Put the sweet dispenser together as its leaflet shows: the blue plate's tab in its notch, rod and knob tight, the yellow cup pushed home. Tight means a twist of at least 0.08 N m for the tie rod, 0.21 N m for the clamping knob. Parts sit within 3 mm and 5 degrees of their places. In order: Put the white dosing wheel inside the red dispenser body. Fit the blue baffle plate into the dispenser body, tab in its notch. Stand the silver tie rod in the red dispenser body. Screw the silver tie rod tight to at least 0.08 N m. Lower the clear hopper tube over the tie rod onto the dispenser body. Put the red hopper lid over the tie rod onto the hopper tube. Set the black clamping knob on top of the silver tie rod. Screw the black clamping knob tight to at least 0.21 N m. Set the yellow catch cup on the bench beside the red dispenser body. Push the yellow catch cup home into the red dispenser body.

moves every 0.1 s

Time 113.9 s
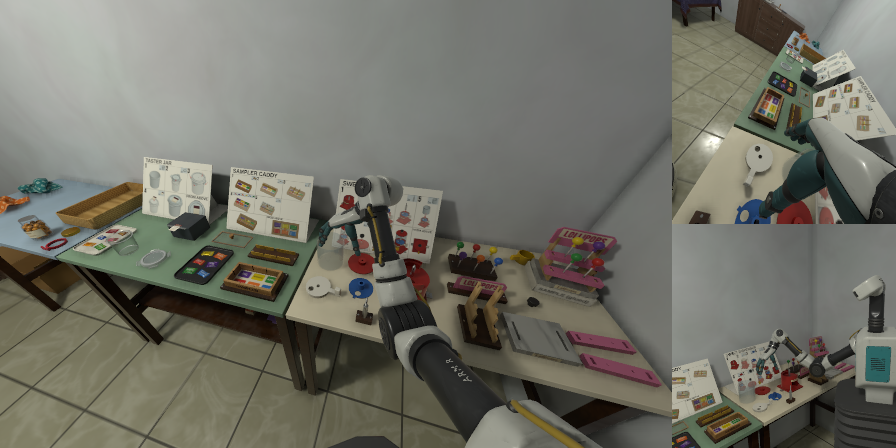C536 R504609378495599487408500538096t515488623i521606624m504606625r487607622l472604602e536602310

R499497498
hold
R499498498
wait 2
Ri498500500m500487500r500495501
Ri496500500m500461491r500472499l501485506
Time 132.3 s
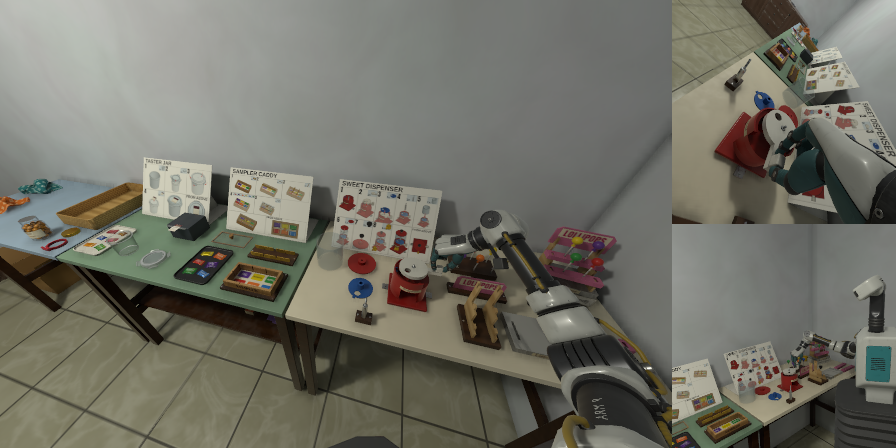C536 R585629377500599515405495532007t520531625i523559626m506545563r490543556l478542551e602591286

R500511499501500501500
R499512499501500501500
R499513499
R499511499
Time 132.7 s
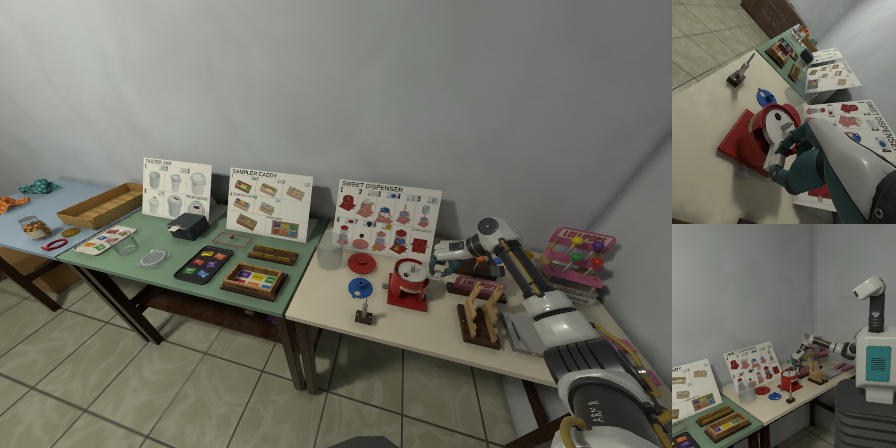C536 R585635377499599516406494532007t520531625i523559626m506545563r490543556l478542551e601593285

R500508499
R500505498
R499502498
hold
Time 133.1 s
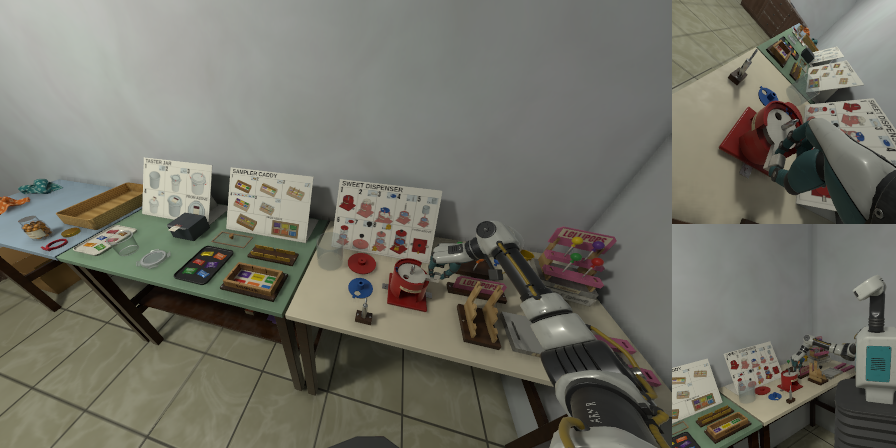C536 R585637377499599516406494532007t520531625i523559626m506545563r490543556l478542551e600594285

hold
Rt503516495i496484493
R499498499t501505499i498495499
Rt500499500i501501500
R500495500t502497500i504503500
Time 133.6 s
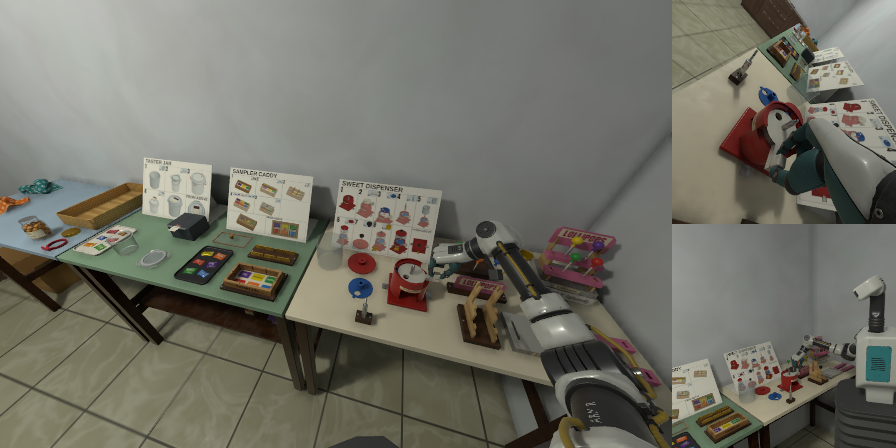C536 R585637377499599516406494532008t519530625i521561626m506545563r490543556l478542551e600594285

R499487499t501495500i502504500
R499477499t499485499i500516499m500499505r500500503l500499501
R499473499t497489500i496514500m500499506r500499504l501498505
R499474499t497494500i496509500m500500506r500498507l500499504
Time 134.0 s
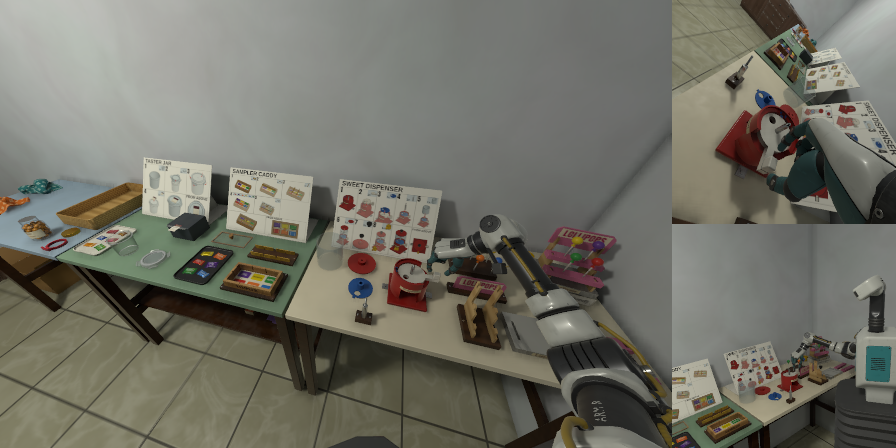C536 R585631377499599516406494532026t518518624i521574626m506544567r490542558l478540553e602592285

R499483499t497499500i496502500m500500506r500499504
Ri496500500m500499505r500501503l500500502
Rr500500502
Rm500500502r500500502l501500502
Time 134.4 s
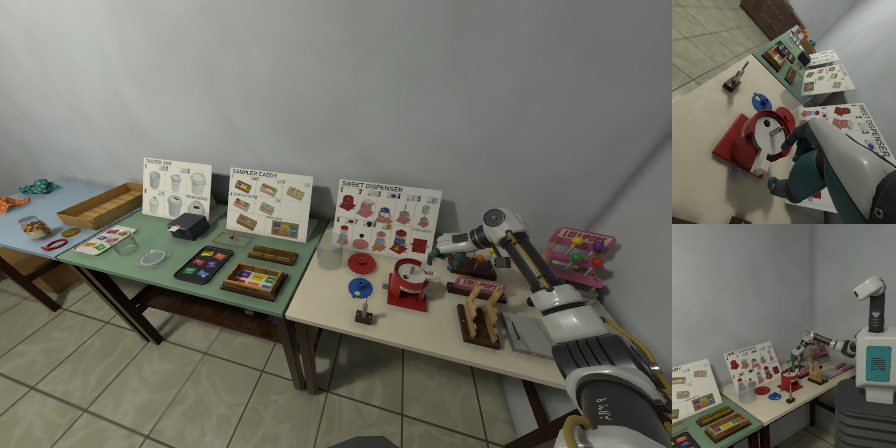C536 R585627377499599516406494532028t516517624i516577626m506543573r490541563l478540557e603590286

hold
R492496499499503501500i500501500r500500502l500500502
R479491501496509502500l500500501
R466487503492516503500r500499501
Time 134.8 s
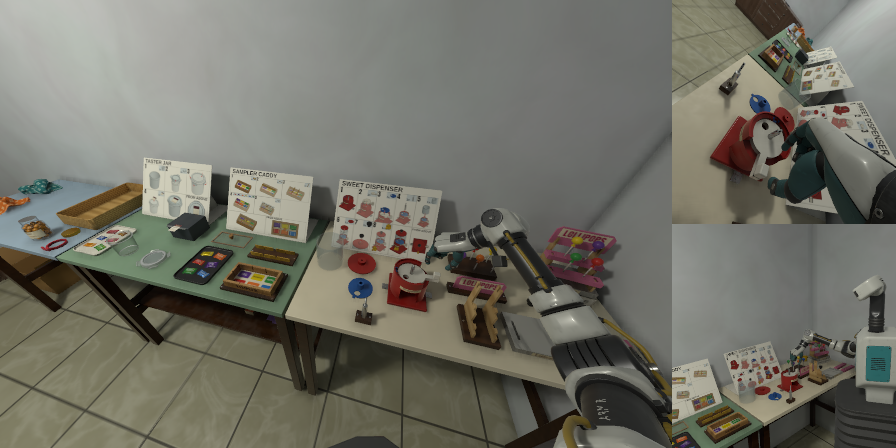C536 R582626377498599514407493537028t515517624i515577626m506544574r490541566l478540559e602591286

R457483505489524504500l501499501
R453483505488529507500
R454487506488532509500
R456494505488534511500
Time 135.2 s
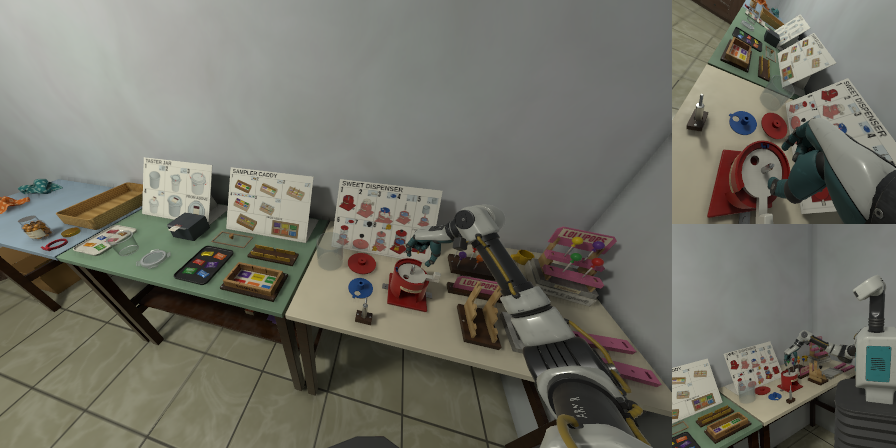C536 R567621379494600502423494564029t515517624i515577626m506544574r490540566l479539560e594598288

R458500504488534512500
R460506503490534513500
R461511503492534514500
R463517502494534515500
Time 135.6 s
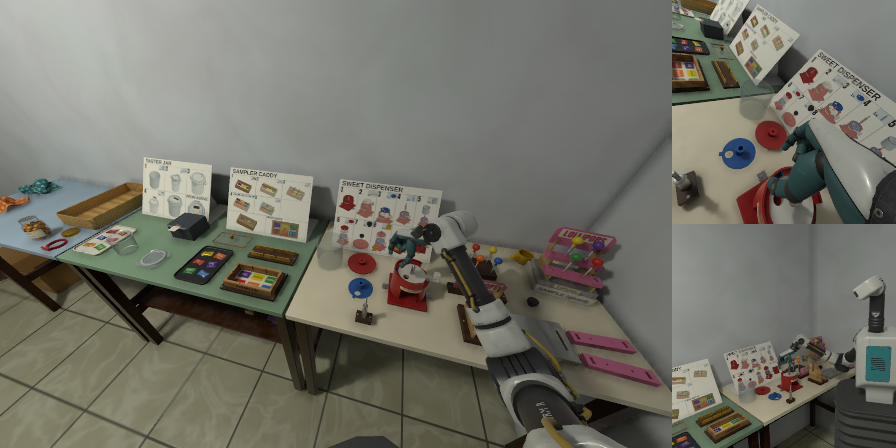C536 R550622380476597494461497592029t515517624i515577626m506544574r490540566l479539560e582609288

R464522501495534516500
R465529500497533516500
R466535500499533516500
R470539500501529514500
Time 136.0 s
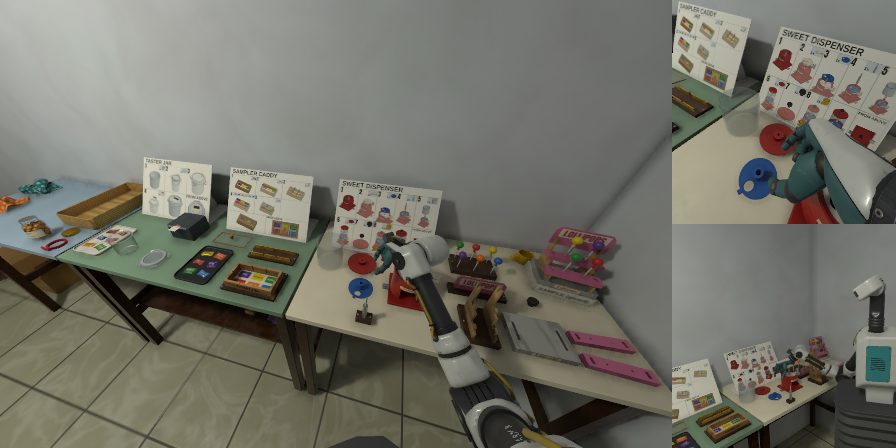C536 R534634382452588506512499599029t515517624i515577626m506544574r490540566l479539560e565623280

R477539499502523511500
R486535499502514507500
R494528499
R499518499
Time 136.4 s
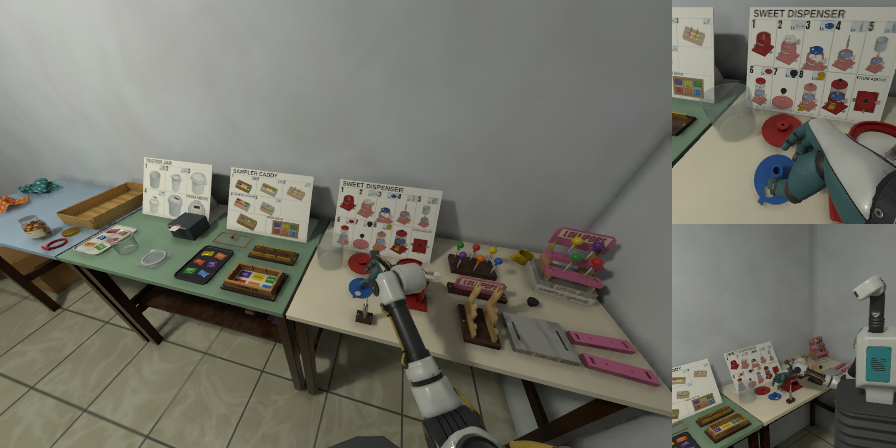C536 R528647383446582519533500594029t515517624i515577626m506544574r490540566l479539560e554629272

R500507499
R500501499
hold
hold
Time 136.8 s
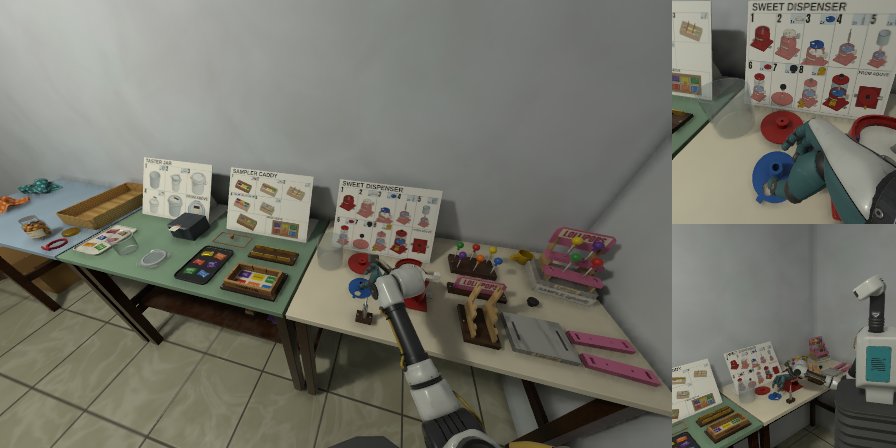C536 R528651383446582519533500594029t515517624i515577626m506544574r490540566l479539560e553629271

R496508500500501500500t500505500i500494500
R494518501
R493522501t500505500i500494500
R495517501500500499500t500504500i500493500
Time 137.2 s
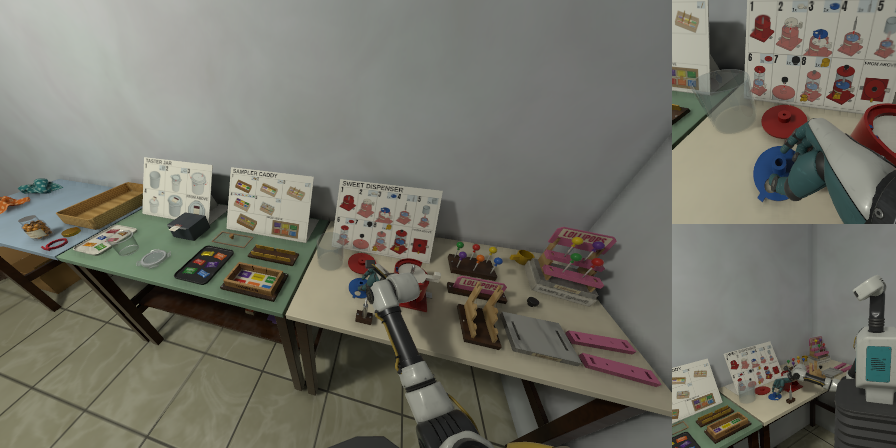C536 R526656383446582520534500594021t516521625i515572626m506544574r490540566l479539560e551630271

R496510501t499504500i499493500
R498503500t500504500i500493500
Rt499505500i500493500
Rt500505500i501492500
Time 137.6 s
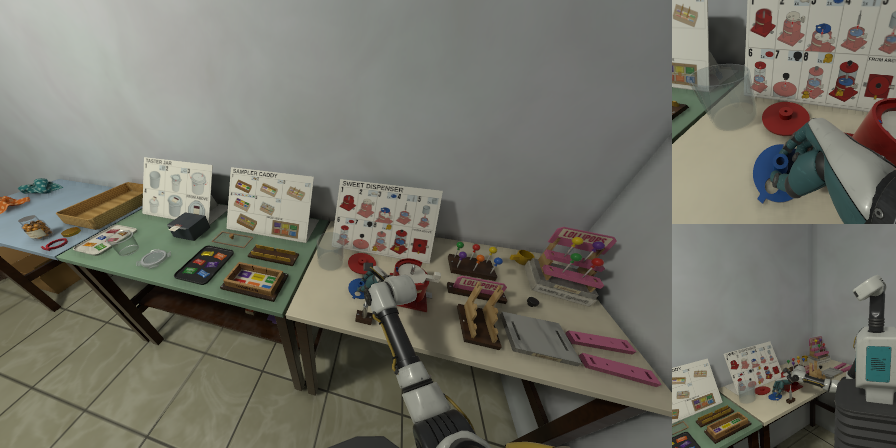C536 R525660384446582520534500594012t515526625i515563626m507544574r490540566l479539560e550630271

Rt500505500i501492500
Rt500504499i501494498
Rt501512496i502488495m500500498r500500498l500500498
Rt502519494i503482492m500500497r500500497l501500497
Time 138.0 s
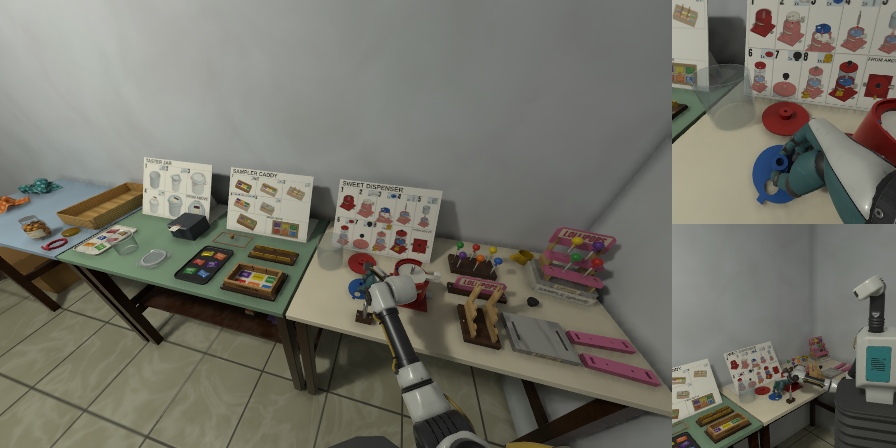C536 R525659384446582520534500594009t515527624i516560626m507544573r490540565l479539558e550630271

Rt502520494i503481493m500500497r500500497
Rt502520494m500500497r500500497l501501497
Rm500500497r500500497
Rm500500497r500500497l500500498
